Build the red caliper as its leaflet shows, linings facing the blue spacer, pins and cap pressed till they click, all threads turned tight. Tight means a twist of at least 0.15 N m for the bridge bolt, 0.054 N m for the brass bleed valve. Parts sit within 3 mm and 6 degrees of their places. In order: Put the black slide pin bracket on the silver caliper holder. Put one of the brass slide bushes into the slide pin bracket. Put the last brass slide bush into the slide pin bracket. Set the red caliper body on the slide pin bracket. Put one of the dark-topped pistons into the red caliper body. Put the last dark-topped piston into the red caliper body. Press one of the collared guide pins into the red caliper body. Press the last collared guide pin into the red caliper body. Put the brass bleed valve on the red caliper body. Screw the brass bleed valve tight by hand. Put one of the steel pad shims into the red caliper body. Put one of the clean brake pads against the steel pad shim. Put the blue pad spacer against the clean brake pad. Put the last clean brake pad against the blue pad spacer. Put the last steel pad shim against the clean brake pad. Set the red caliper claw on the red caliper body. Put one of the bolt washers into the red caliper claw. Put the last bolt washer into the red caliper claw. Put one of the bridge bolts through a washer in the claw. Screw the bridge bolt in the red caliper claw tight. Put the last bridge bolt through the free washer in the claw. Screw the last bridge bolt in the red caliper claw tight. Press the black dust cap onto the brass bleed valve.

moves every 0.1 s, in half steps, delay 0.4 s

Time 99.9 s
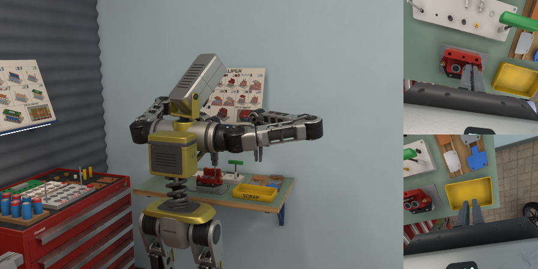C512 R564625686505599513593500463009e606574622 L514637715506599513593500462004e449565741

L498508499
L498508499
L500504500
hold
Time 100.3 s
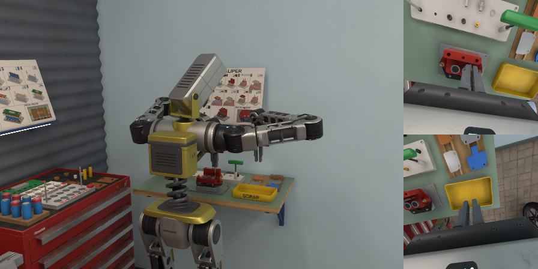C512 R564625686505599513593500463009e606574622 L514639715506599513593500462004e450566741

hold
L500504500
L500508500
L500512500
L500514500
L500516500
